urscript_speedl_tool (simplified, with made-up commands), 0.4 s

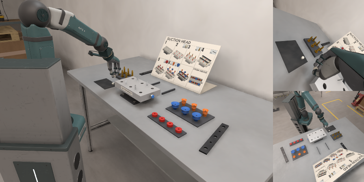R -136 411 1096, 0 100 1, 53 0 85, 8, tips 15 35 124, 24 58 126, 6 58 125. Base. Camera 511, 0 43 90, 100 1 0

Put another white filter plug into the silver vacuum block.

speedl(in_tool([-0.137, -0.033, 0.004, 0.01, 0.01, 0.31]), a=5)
rq_move(255)
set_thumb([0.000, 0.005, -0.003])
set_index([0.000, -0.002, -0.003])
set_middle([0.000, 0.000, 0.000])
set_base([0.000, 0.000, 0.000])
